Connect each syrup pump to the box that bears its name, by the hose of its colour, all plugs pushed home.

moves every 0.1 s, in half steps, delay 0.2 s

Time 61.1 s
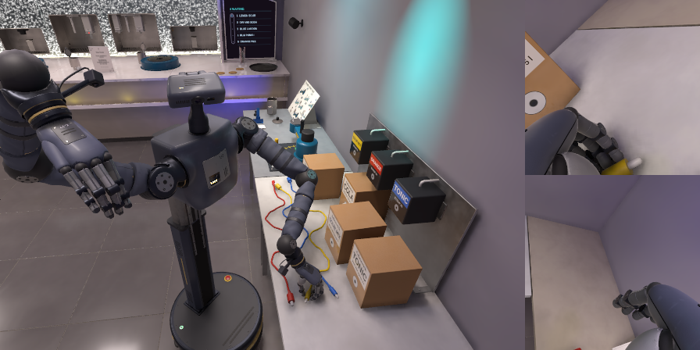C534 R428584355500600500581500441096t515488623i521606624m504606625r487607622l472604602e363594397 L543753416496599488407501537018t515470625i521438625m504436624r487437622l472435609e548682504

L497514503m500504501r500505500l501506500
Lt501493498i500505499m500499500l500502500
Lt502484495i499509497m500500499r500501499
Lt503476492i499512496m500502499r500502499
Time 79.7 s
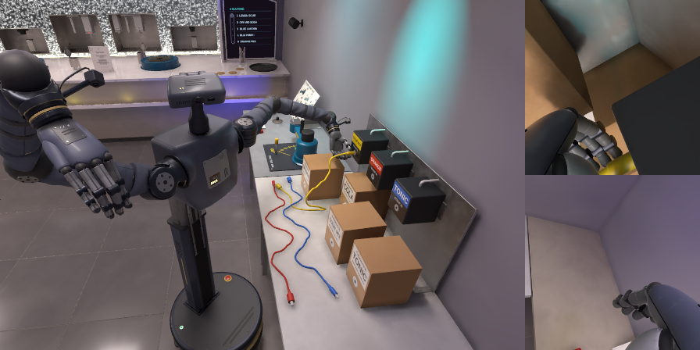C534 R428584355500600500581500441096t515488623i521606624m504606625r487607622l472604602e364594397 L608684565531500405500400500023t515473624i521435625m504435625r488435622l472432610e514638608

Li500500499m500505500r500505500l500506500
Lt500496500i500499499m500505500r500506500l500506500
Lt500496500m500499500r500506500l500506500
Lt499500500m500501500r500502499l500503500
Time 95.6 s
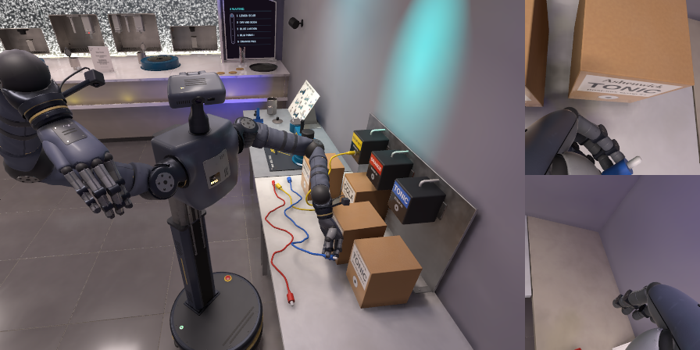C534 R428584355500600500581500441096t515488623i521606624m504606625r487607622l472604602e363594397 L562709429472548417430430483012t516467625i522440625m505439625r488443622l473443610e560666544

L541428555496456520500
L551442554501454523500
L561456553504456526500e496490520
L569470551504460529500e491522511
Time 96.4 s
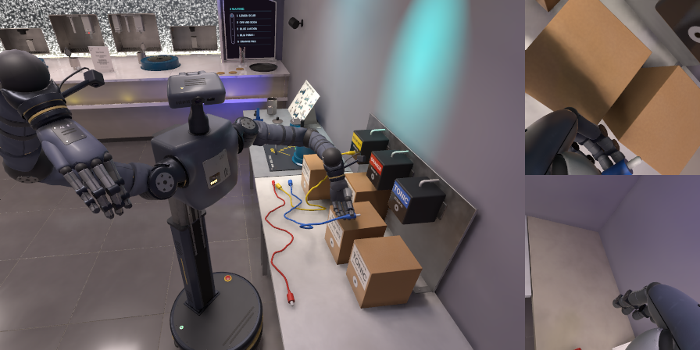C534 R428584355500600500581500441096t515488623i521606624m504606625r487607622l472604602e363594397 L584683452513540409476413458013t516467625i522440625m505439625r488443622l473443610e557662559

L548504519499488520500
L533504511499494514500
L517502504
L506500500500498503500
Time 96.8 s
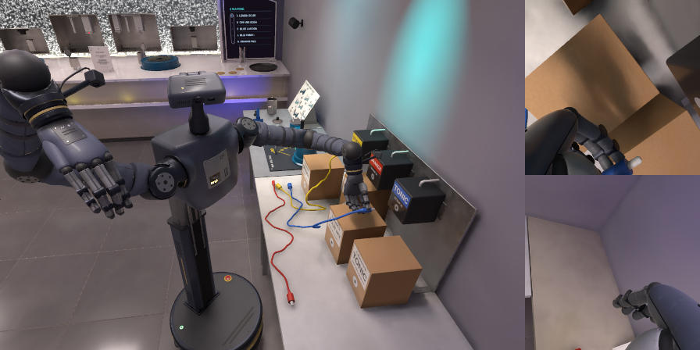C534 R428584355500600500581500441096t515488623i521606624m504606625r487607622l472604602e363594397 L598683459519543412501410456013t516467625i522440625m505439625r488443622l473443610e557663558

hold
hold
hold
hold
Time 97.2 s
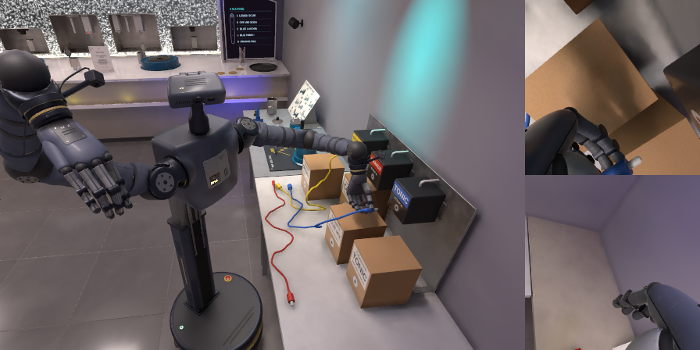C534 R428584355500600500581500441096t515488623i521606624m504606625r487607622l472604602e363594397 L600684459518543412505410457013t516467625i522440625m505439625r488443622l473443610e557663557

L514500501
L530500503498500504500
L538500504500500506500
L542502505500500506500
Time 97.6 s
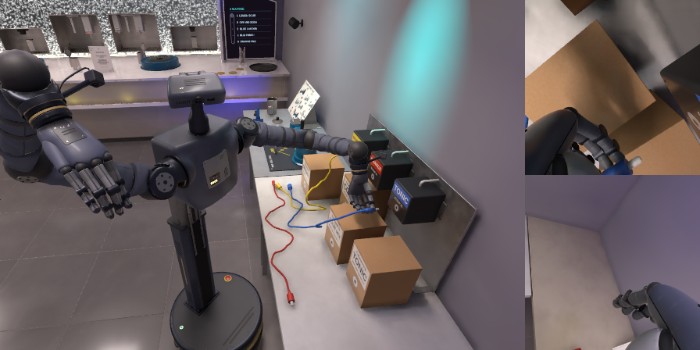C534 R428584355500600500581500441096t515488623i521606624m504606625r487607622l472604602e363594397 L603684459518543412505410457013t516467625i522440625m505439625r488443622l473443610e558663557

L538502504
L527500503
L513498502
hold
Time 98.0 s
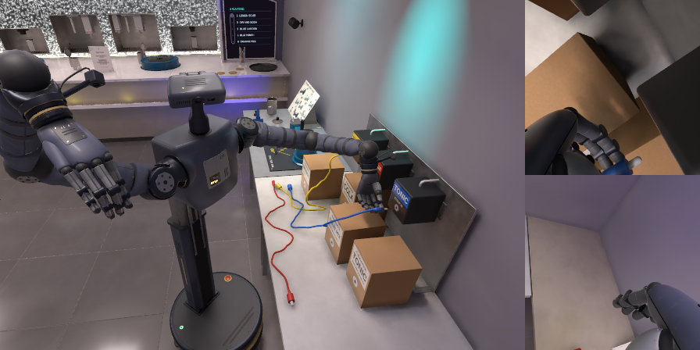C534 R428584355500600500581500441096t515488623i521606624m504606625r487607622l472604602e363594397 L611684460516544411508410457013t516467625i522440625m505439625r488443622l473443610e559662553

hold
hold
L514502501
L525502502
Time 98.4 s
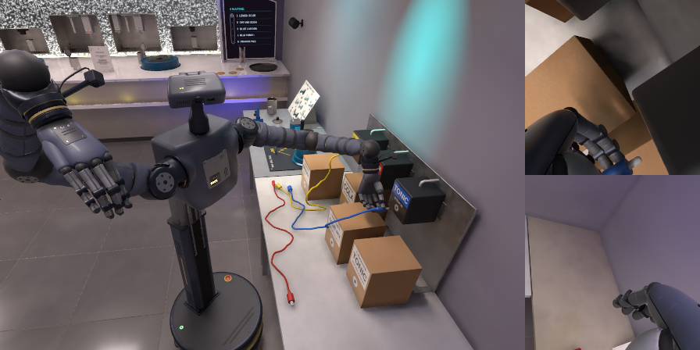C534 R428584355500600500581500441096t515488623i521606624m504606625r487607622l472604602e363594397 L612684460517543411508410457013t516467625i522440625m505439625r488443622l473443610e559662552

L530500503
L530498503
L524498503
L515500502
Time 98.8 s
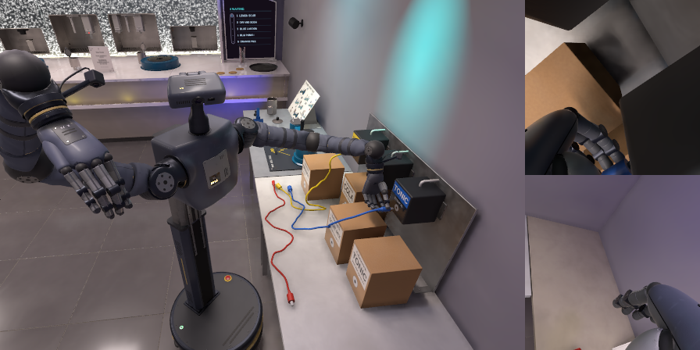C534 R428584355500600500581500441096t515488623i521606624m504606625r487607622l472604602e363594397 L617684461516544412508410457013t516467625i522440625m505439625r488443622l473443610e560662550

L510500502
L508500501
hold
L504500499
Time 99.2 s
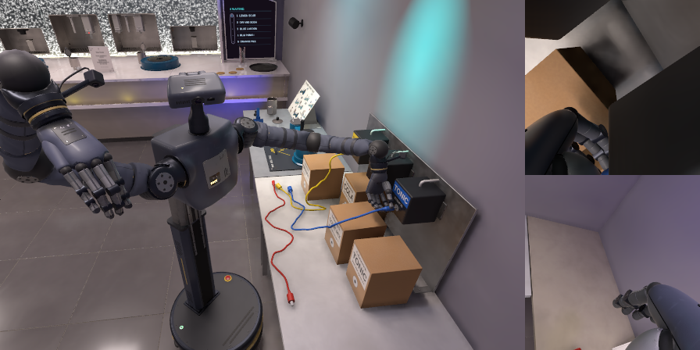C534 R428584355500600500581500441096t515488623i521606624m504606625r487607622l472604602e363594397 L620684461516544411508410457012t515467624i522441625m505439625r488442623l473443610e560661548

Lt503477492i498513496m500505498r500506498
hold
L503500500500498500500t504474490i499515495m500506497r501506497
L507500502500494500500t505465484i499520492m500508496r501508497
L511498504500492503500t506464482
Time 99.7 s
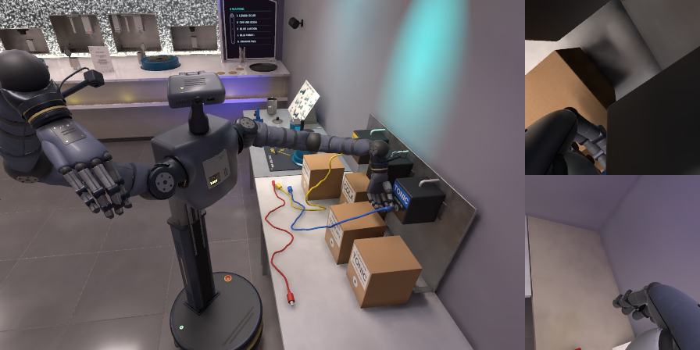C534 R428584355500600500581500441096t515488623i521606624m504606625r487607622l472604602e363594397 L620684461517544412508410457013t515467625i521440626m504439625r487442623l473443610e560661548

L517498504500494503500t506463482i498521491m500509496r501507497l500501500
L521498503500496500500t505463482
L521500503
L522500504
